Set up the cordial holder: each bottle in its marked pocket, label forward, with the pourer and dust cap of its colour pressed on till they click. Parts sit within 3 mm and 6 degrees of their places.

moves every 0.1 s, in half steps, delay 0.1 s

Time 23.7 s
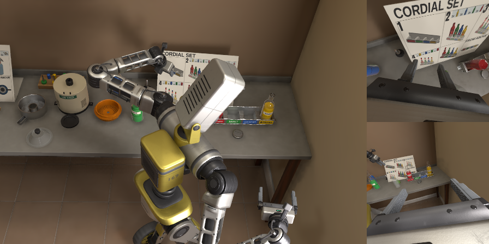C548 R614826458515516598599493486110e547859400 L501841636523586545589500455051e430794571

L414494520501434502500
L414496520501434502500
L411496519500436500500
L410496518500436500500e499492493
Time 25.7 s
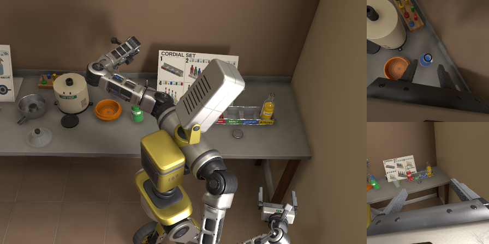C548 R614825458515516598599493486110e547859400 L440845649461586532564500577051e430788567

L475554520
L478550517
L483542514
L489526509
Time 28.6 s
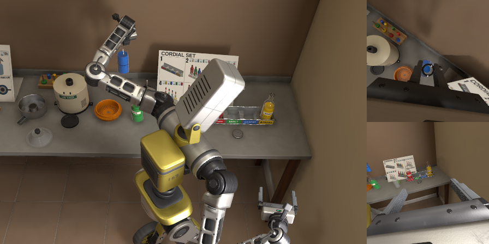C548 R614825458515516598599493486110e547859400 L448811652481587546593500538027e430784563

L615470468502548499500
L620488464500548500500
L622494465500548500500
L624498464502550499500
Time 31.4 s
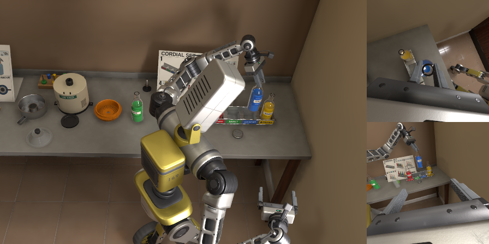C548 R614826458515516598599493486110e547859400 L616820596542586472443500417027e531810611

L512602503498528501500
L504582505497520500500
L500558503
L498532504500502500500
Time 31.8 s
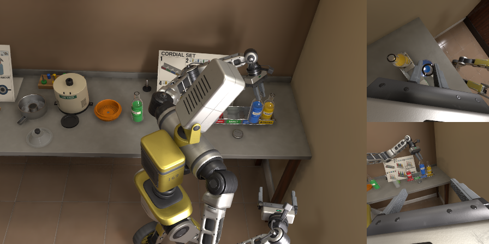C548 R614825458515516598599493486110e547859400 L619841597536586464429500430027e533819609

L497512502
hold
hold
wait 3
L500494500
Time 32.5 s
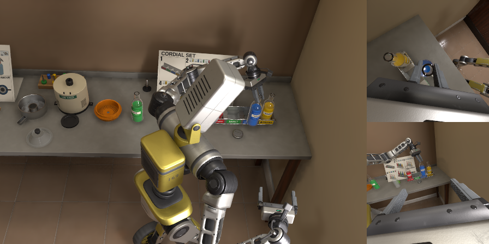C548 R614825458515516598599493486110e547859400 L618844597535586464429500430027e532821609

hold
hold
hold
L499498511500506500500
L497498522500514500500
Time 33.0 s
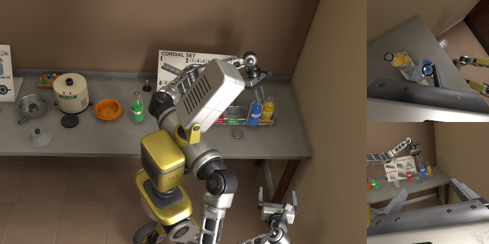C548 R614825458515516598599493486110e547859400 L619844597535586464429500430027e532821609

L497498535500522500500
L496498544502526499500
L496498549502528499500
L494500548500528500500
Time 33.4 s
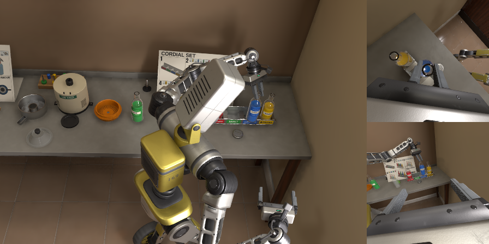C548 R614825458515516598599493486110e547859400 L618844604530586459419500441027e535818608

L497512538500518500500
L498526527
L498534514500502500500
L498538504
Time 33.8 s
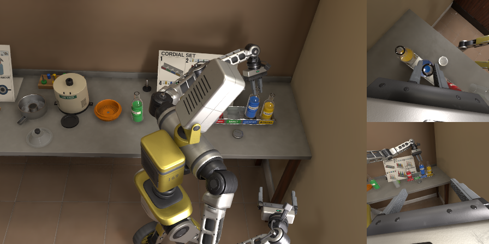C548 R614826458515516598599493486110e547859400 L617847613524586456412500452027e541814605

L500536500500500500500
L500530500
L498522501
L500516500
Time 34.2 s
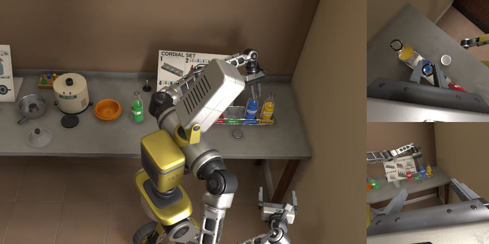C548 R614825458515516598599493486110e547859400 L617855613524586455412500453027e541817604

L500506500
hold
hold
L500502500500500500524
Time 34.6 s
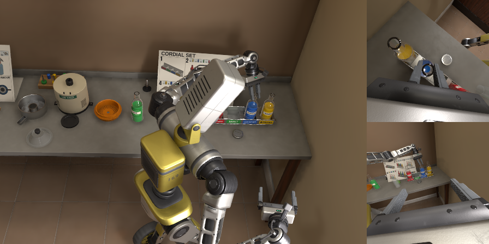C548 R614825458515516598599493486110e547859400 L617857613524586456412500453027e541818604

L500500500
hold
L498496501
L496482508
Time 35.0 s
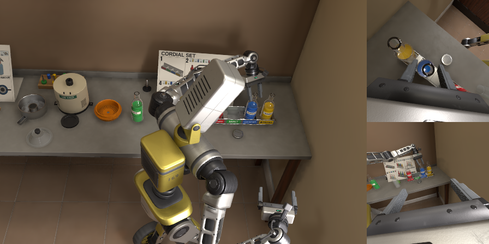C548 R614825458515516598599493486110e547859400 L617857613524586456412500453051e541818604

L491466517
L483448526500498500500
L474440531497494500500
L460458527495482497500
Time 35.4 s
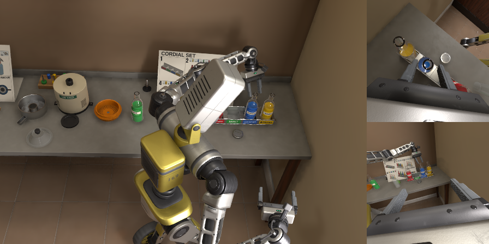C548 R614826458515516598599493486110e547859400 L615850616524586456412500452051e540814605

L448484515493470495500
L442498510491462495500
L441500506491462492500
L442502505492466493500
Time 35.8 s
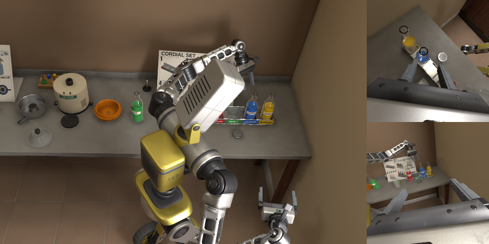C548 R614825458515516598599493486110e547859400 L605845621535584458423500436051e523819613

L452502504493474495500
L468502502495484497500
L484502500
hold
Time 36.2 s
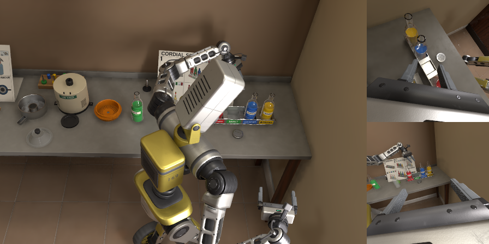C548 R614825458515516598599493486110e547859400 L595845621547580463438500421051e505823616

hold
hold
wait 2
L501502502
hold
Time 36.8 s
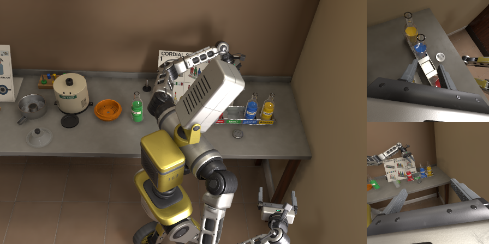C548 R614825458515516598599493486110e547859400 L594845622547580462438500421051e505823616

hold
hold
B495500495
B482500482
B467501467
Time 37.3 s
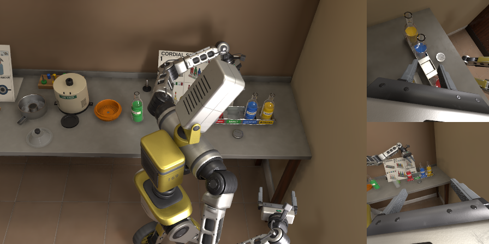C548 R613826457516516597599493485110e546859399 L595846621547580462438499422051e505823616

L498494494502500499500 B454502454
B446503446
R498500497 L502500499 B443503443
L500500500 B446502446
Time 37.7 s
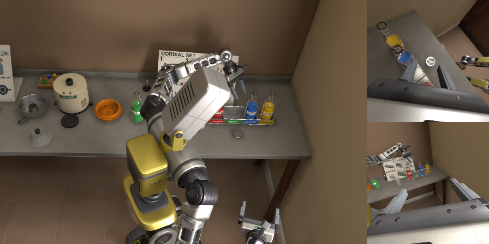C548 R592826436528516595596493473110e518859388 L595845601542580457428500430051e505823608

B454502453
R502500503 B466502465
B481501480
L501504504 B491500497
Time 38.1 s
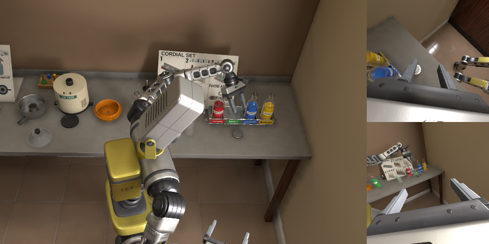C548 R565825416542515590591493459110e485859379 L592845579536580451419500441051e504823599

R505502503 B487500514
L498500501 B473499530
L491494502 B458498544
R496498498 B447497553
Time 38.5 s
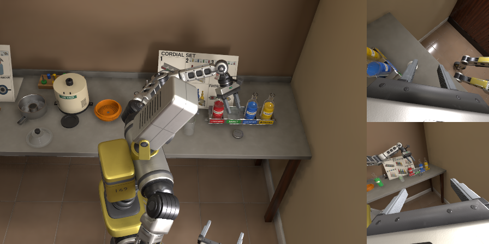C548 R561826418538516591592493462110e482859377 L582846581536580452421500439051e493823598

R500500500 B443497557
B444497556
B451498550
B462499538
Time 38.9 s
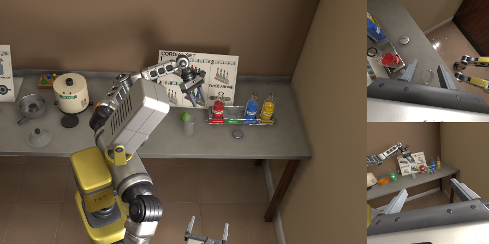C548 R548826423525516596597493476110e476859370 L545845588544580458431500428051e450823590

B477499524
L506504501
R504502499
R503500500
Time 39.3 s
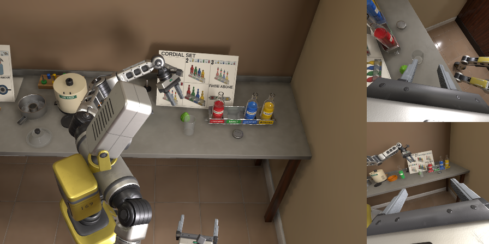C548 R539825425515516598599492486110e473859367 L519845589548580463439500421051e429823583

L500500500
hold
hold
L477498506500494500500
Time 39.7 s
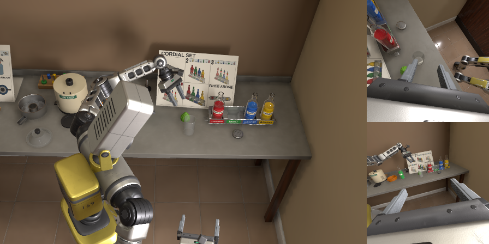C548 R540825425515516598599493486110e474859367 L521845589547580463438500421051e431823584

L449496512500484500500
L416492523500472500500
L395490529500462500500
L382490531500456500500
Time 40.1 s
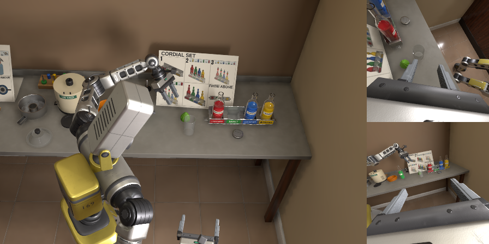C548 R540825425515516598599493486110e473859367 L510845592551580469448500415051e418822584

L379490531499452498500
L379488531500452500500
L381488533498452501500e393372426
L384490533498454501500e416398419
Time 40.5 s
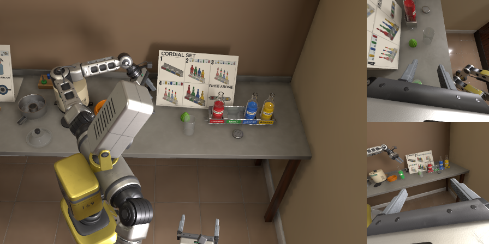C548 R540825425515516598599493486110e473859367 L484843598559580489481501402051e386801575

L385490532500460500500
L411500526500470500500
L448514518500482500500
L479516512
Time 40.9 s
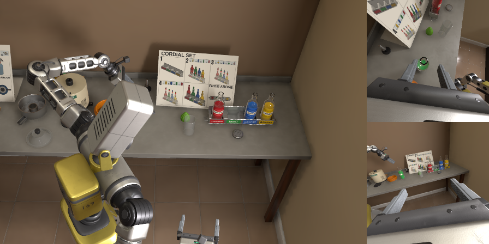C548 R540825425515516598599493486110e474859367 L463841604560580505509500400051e372783559

L494508505
hold
hold
L500500500
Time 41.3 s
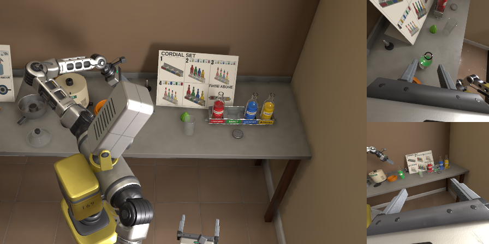C548 R540825425515516598599493486110e474859367 L458843606560580508513500401051e371783558

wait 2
L503500500
hold
L500500500
hold
L500500500
L510512500
L524530501500498500500
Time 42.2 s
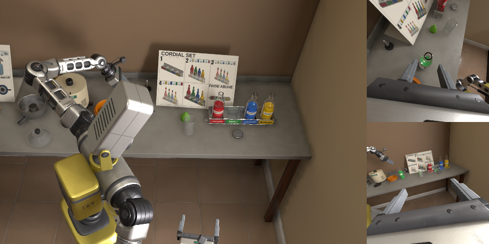C548 R540825425515516598599493486110e474859367 L459843606560580508513500401051e371783558

L534546504
L538550506
L535546506
L531540504
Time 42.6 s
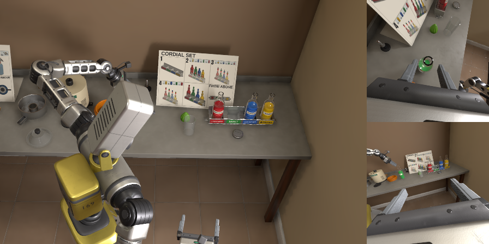C548 R540825425515516598599493486110e473859367 L465852607560580508514500401051e375786564

L522528503
L511514501
L503504500
hold
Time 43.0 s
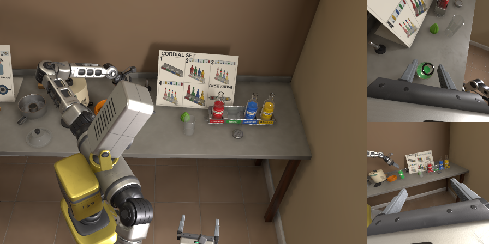C548 R540825425515516598599493486110e473859367 L470858608560580509514500401051e379790568

L500500500
L500500500500500500460
L500500500500500500460
L500500500500500500460
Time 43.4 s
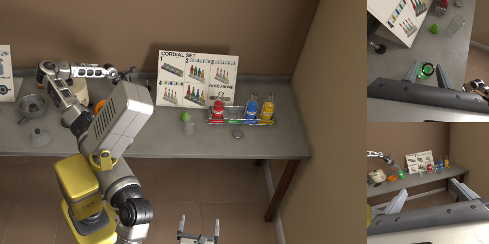C548 R540825425515516598599493486110e473859367 L470858607560580509514500401028e379790568

L500500500500500500490
L500500500500500500490
L500500500500500500490
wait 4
L500478500
L502454499
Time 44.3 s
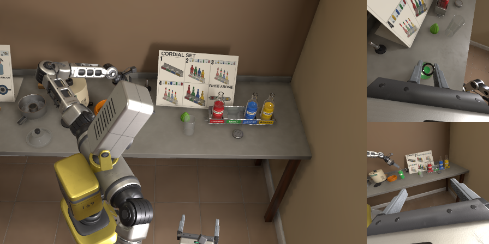C548 R540825425515516598599493486110e474859367 L470858608560580509514500401027e379790568

L508420497
L514400492
L529390482502498499500
L546396471502496499500
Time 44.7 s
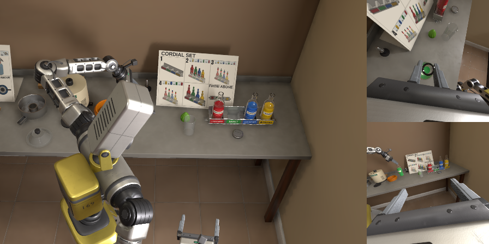C548 R540825425515516598599493486110e474859367 L471844607559580508514500401027e377788566

L560414460e526532530
L569432456500498497500
L566450458500496497500
L560464463499496496500e590628556
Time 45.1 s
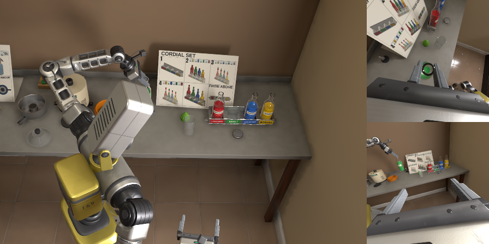C548 R540825425515516598599493486110e474859367 L483825599558581510516501401027e383794573

L557472465499496496500e602602542
L563472461500498497500e603564531
L579480448500498497500
L596488437500496497500
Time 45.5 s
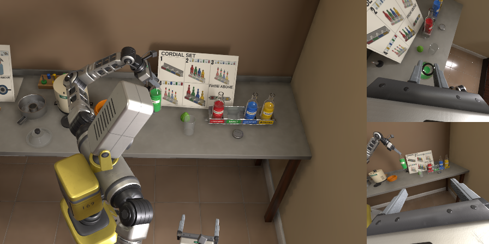C548 R540825425515516598599493486110e474860367 L496819591558580512520500402027e405816582

L602494432
L601498431499496498500
L599502432499496498500
L596506435
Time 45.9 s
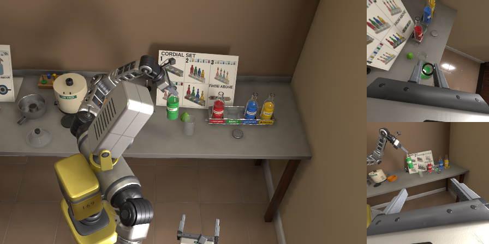C548 R540825425515516598599493486110e474859367 L517818577558580514523500403027e432821584

L588510441500498500500
L576510448
L556508461
L536504474
